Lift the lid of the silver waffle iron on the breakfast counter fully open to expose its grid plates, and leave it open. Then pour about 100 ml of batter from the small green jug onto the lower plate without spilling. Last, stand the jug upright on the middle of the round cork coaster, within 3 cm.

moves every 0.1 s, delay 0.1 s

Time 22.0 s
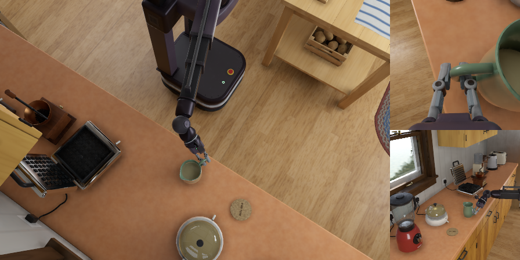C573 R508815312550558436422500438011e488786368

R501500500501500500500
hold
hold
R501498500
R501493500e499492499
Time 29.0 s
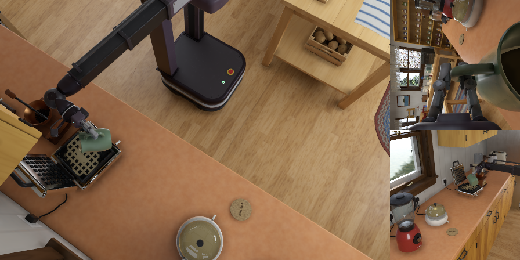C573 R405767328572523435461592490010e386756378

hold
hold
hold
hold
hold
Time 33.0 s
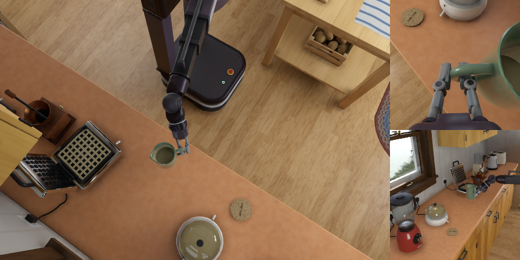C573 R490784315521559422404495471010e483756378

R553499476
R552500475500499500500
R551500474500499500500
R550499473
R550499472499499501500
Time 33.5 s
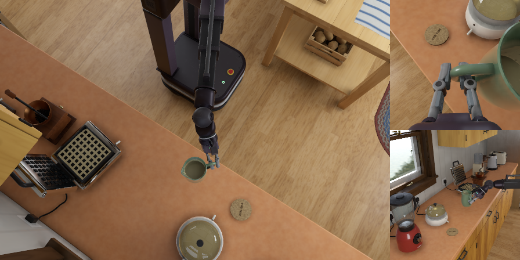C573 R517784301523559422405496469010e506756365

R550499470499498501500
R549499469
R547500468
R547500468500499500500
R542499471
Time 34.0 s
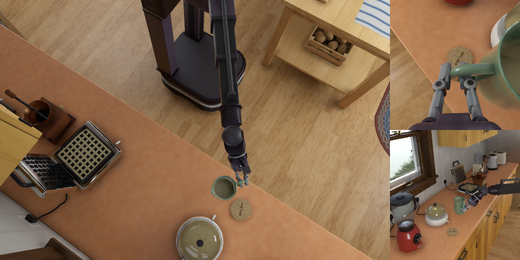C573 R544784284524559423406496467010e528756348

R536499474499499501500
R529499479
R523499482
R517499487
R512499491500499501500
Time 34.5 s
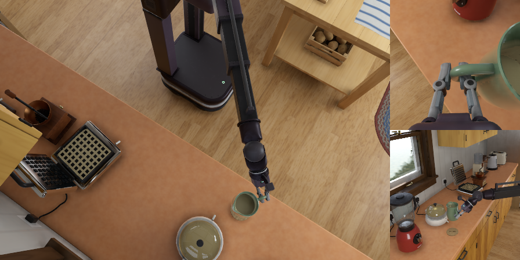C573 R560784271525559423406496466010e544756334

R507499496
R502499499
R500499501499500501500
hold
hold
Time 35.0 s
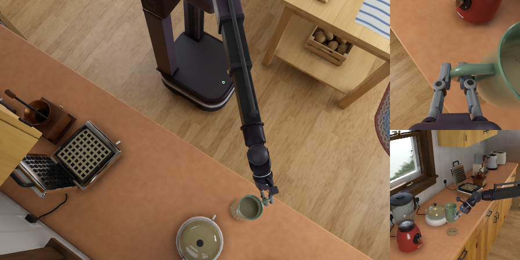C573 R563784269526558423406496465010e547756331

hold
hold
hold
hold
hold
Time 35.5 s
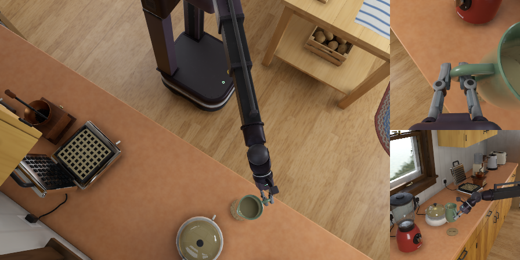C573 R563784269526558423406495465010e547756331

hold
hold
hold
hold
hold
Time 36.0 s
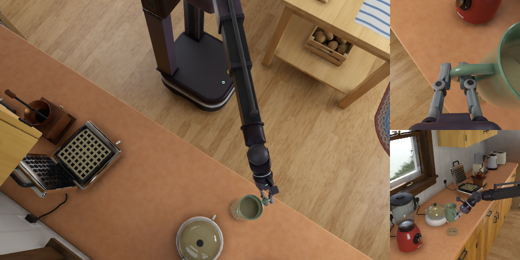C573 R563784269526558423406495465010e547756331

hold
hold
R500502500e500503500
R500507500e500509500
R500515500e500516500
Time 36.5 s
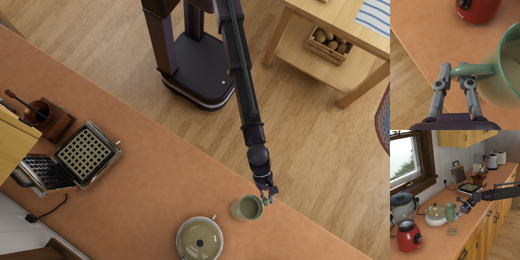C573 R563785269526558423406495465010e547756331

R499522501e500520500
R499527501e501523499
R500527501e501522499
R500527500e501522499
R500525500498500501500e501522499
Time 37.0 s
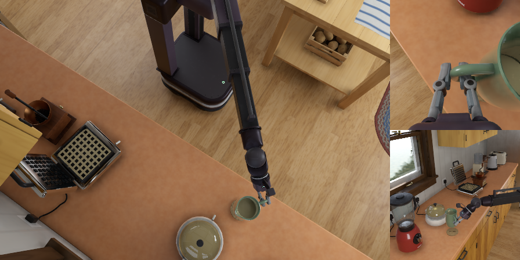C573 R563797269526560424406496465010e547767331

R500524501e501522500
R500524501e501522501
R500524501e500522500
R500523500e500522500
R500518500e499521502
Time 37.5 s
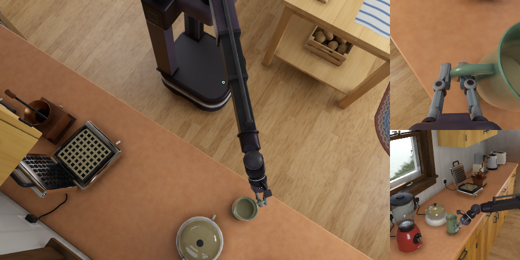C573 R563810269525559424406495465010e547779331

R500510501e500513501
Re500504501
hold
hold
hold
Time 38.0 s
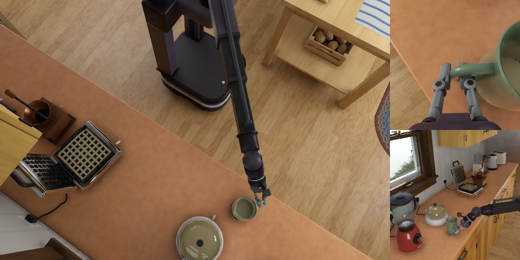C573 R563813269525558423406494465010e547785331

R500499500500500501500
hold
hold
hold
R500500500500500500513
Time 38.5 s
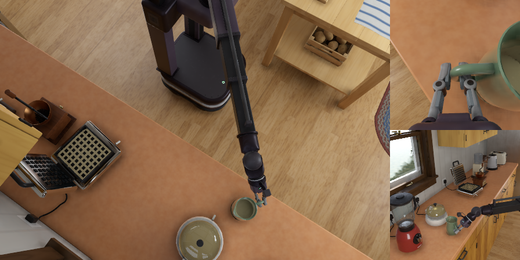C573 R563813269525558423406494465010e547784331

hold
hold
hold
hold
R498501504
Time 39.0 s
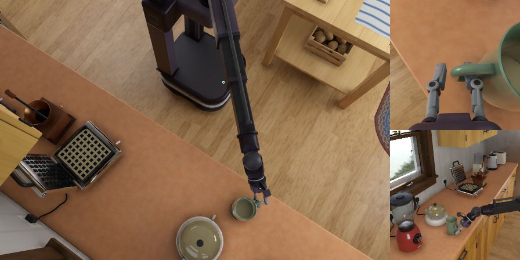C573 R563813269525558423406494465023e547784331

R496502509
R493501518
R491500526500500499526
R489500534
R487500540500500500540
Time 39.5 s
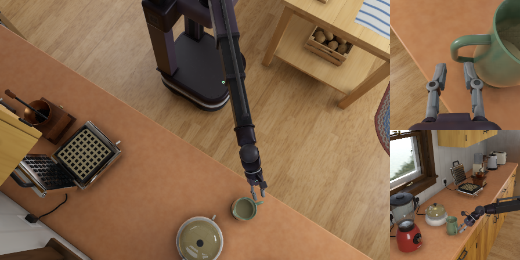C573 R560813278526558423406495465024e544785338

R485500542500500500540
R486500540500500500532
R489501532
R492501522
R496500511
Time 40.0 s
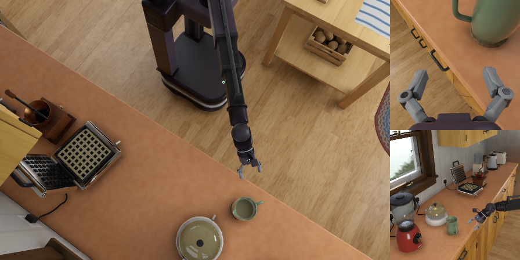C573 R553813298526558423406495465070e538785359

R499500504
hold
hold
hold
R500500500
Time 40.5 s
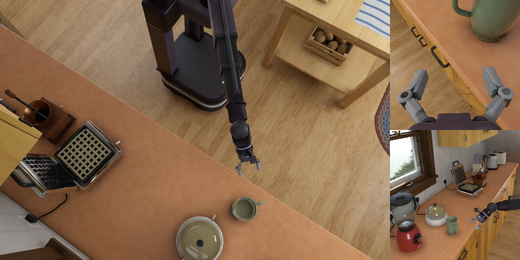C573 R553813300526558423406495465070e537785362

hold
hold
hold
hold
hold
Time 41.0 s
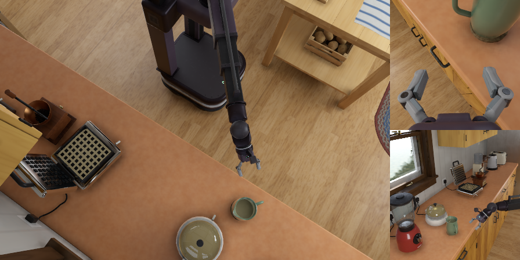C573 R553813300526558423406495465070e537785362

hold
hold
hold
hold
hold
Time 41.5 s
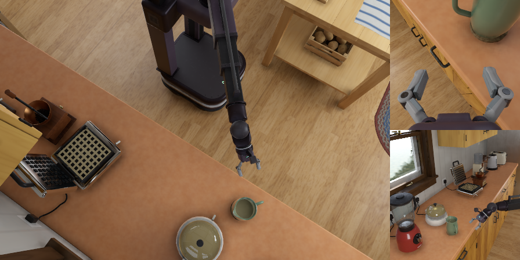C573 R553813300526558423406495465070e537785362

hold
hold
hold
hold
hold
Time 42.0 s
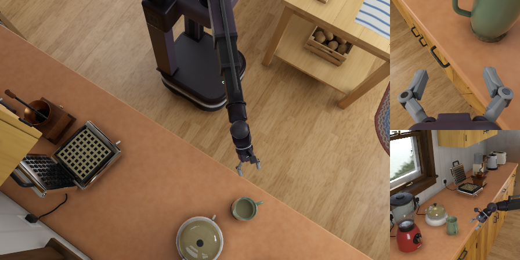C573 R553813300526558423406495465070e537785362

done
